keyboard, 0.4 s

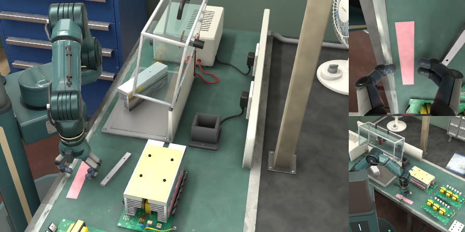R -243 826 770, 0 100 0, 99 0 -15, 36, tips 0 -26 108, 10 25 109, -10 25 109. Camera 838, 0 63 78, 100 -1 0

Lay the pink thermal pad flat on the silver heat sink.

> f12
